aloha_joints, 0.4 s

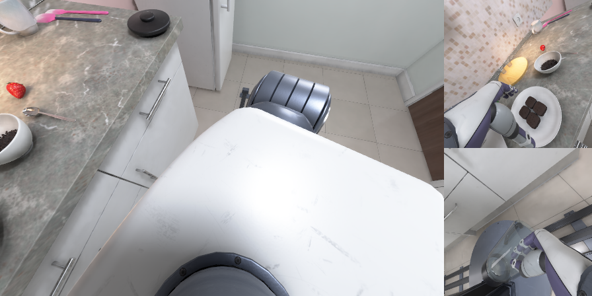R joints -4 52 -95 78 54 30 72, 49 -183 389, -24 89 -40, 79 -7 -61, 0, tips 17 38 124, 22 53 125, 4 49 123, -13 50 122, -27 64 109. L joints 118 76 -77 133 91 -86 49, 410 252 1042, 10 -2 -99, -98 20 -10, 96, tips 15 12 123, 21 -106 124, 4 -106 125, -13 -107 122, -28 -104 102. Torso joints 536. Base. Head -60 66. Camera 79 -51 1224, 20 -35 -91, -87 -50 0
[2.067, 1.319, -1.344, 2.326, 1.596, -1.493, 0.852, 1.00, 0.015, 0.012, 0.123, 0.021, -0.106, 0.124, 0.004, -0.106, 0.125, -0.013, -0.107, 0.122, -0.028, -0.104, 0.102, -0.076, 0.906, -1.650, 1.370, 0.946, 0.529, 1.265, 0.00, 0.017, 0.038, 0.124, 0.022, 0.053, 0.125, 0.004, 0.049, 0.123, -0.013, 0.050, 0.122, -0.027, 0.064, 0.109, 0.536, 0.000, 0.000, 0.000, -1.047, 1.150]

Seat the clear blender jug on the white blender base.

[2.067, 1.319, -1.344, 2.327, 1.596, -1.493, 0.852, 1.00, 0.015, 0.012, 0.123, 0.021, -0.106, 0.124, 0.004, -0.106, 0.125, -0.013, -0.107, 0.122, -0.028, -0.104, 0.102, -0.043, 1.003, -1.512, 1.590, 0.970, 0.206, 0.971, 0.00, 0.020, 0.074, 0.105, 0.019, 0.032, 0.115, 0.005, 0.046, 0.121, -0.011, 0.043, 0.118, -0.027, 0.064, 0.109, 0.536, 0.000, 0.000, 0.000, -1.046, 1.150]
